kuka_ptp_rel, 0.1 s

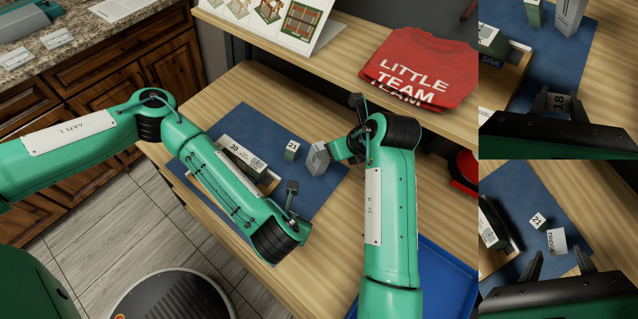R joints 60 17 -44 72 -119 86 -28, 753 -76 155, 19 41 -89, 91 -42 0, 58. L joints 75 3 -99 95 41 -93 108, 565 -94 75, 56 12 -82, 21 -98 0, 37. Torso joints 586. Base. Camera 344 -157 691, 35 39 -85, 69 -72 -5

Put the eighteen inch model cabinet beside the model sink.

L: PTP_REL {A1 0.57, A2 1.23, A3 0.00, A4 1.30, A5 0.01, A6 1.63, A7 -2.31}
L: GRIP(26.5)
